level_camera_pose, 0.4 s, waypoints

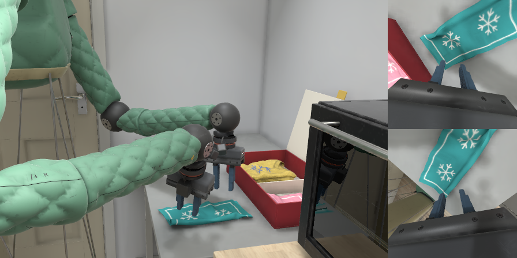R -9 437 823, -6 95 30, 89 19 -41, 34. L 97 438 964, 2 100 -8, -92 5 40, 34. Base. Camera 506, 0 26 97, 100 -1 0
R498609456494595530589519459034 L524609491502600492408505540034 B500500500

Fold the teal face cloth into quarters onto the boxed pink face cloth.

R507612461491595530600508502034 L515612489505598478400504497034
